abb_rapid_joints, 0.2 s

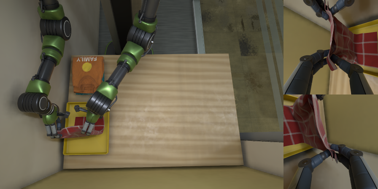R joints -5 24 82 2 -100 -6, 710 -147 239, 69 16 -70, 69 13 71, 0, tips 0 -5 141, 12 8 144, -12 6 144. L joints -19 21 82 16 -91 13, 675 -25 232, 71 -32 -63, -69 -12 -71, 0, tips 0 5 142, 12 -6 144, -12 -6 144. Torso joints 758. Base. Camera 658 226 1093, -22 -2 -97, -16 99 1
T_ROB_R: MoveAbsJ [-5.1,23.5,81.7,1.9,-100.0,-6.1], vmax, fine, tool0;
T_ROB_R: g_MoveTo 0.0;
T_ROB_R: Set_thumb [0.0,-4.5,141.4];
T_ROB_R: Set_index [11.5,7.5,144.0];
T_ROB_R: Set_middle [-11.5,6.4,143.9];
T_ROB_L: MoveAbsJ [-18.9,21.0,81.7,16.0,-90.8,12.9], vmax, fine, tool0;
T_ROB_L: g_MoveTo 0.0;
T_ROB_L: Set_thumb [0.0,5.4,142.1];
T_ROB_L: Set_index [11.5,-5.9,144.4];
T_ROB_L: Set_middle [-11.5,-5.9,144.3];
Set_torso [758.2];
Set_base [0.0,0.0,0.0];

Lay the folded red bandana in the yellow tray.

T_ROB_R: MoveAbsJ [-5.2,26.0,76.0,1.8,-98.3,-6.1], vmax, fine, tool0;
T_ROB_R: Set_thumb [0.0,8.9,133.1];
T_ROB_R: Set_index [11.5,-4.5,138.2];
T_ROB_R: Set_middle [-11.5,-4.3,138.2];
T_ROB_L: MoveAbsJ [-17.9,23.4,76.3,16.9,-89.5,11.7], vmax, fine, tool0;
T_ROB_L: Set_thumb [0.0,-9.4,133.6];
T_ROB_L: Set_index [11.5,6.4,138.0];
T_ROB_L: Set_middle [-11.5,6.3,138.0];
Set_base [-0.1,0.1,0.0];
